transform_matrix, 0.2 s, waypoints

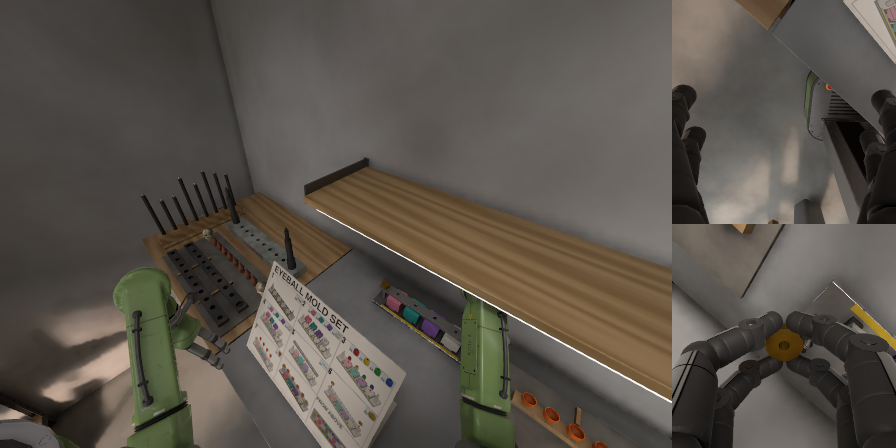R 471 -373 101, 4 -36 -93, 1 93 -36, 2, tips 19 -8 146, 18 10 145, -18 9 145, -18 -9 145. L 370 380 136, 0 0 -100, 0 -100 0, 126, tips 18 74 147, 18 -74 147, -18 -74 147, -18 74 147. Base. Camera 120 7 743, 80 6 -59, 7 -100 0
right matrix: -0.999 0.009 0.037 0.471 -0.005 0.931 -0.365 -0.373 -0.038 -0.365 -0.930 0.101; gripper: 0.002; thumb: 0.019 -0.008 0.146; index: 0.018 0.010 0.145; middle: -0.018 0.009 0.145; ring: -0.018 -0.009 0.145
left matrix: 1.000 0.000 0.000 0.370 0.000 -1.000 0.000 0.380 0.000 0.000 -1.000 0.136; gripper: 0.126; thumb: 0.018 0.074 0.147; index: 0.018 -0.074 0.147; middle: -0.018 -0.074 0.147; ring: -0.018 0.074 0.147
base: 0.000 0.000 0.000

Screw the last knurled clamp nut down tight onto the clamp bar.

right matrix: -0.998 -0.044 0.046 0.485 -0.057 0.941 -0.334 -0.359 -0.028 -0.336 -0.942 0.099; gripper: 0.000; thumb: 0.019 -0.007 0.145; index: 0.018 0.007 0.144; middle: -0.018 0.007 0.144; ring: -0.018 -0.007 0.144
left matrix: 1.000 0.000 0.001 0.369 0.000 -1.000 0.000 0.379 0.001 0.000 -1.000 0.137
base: 0.000 0.001 0.001
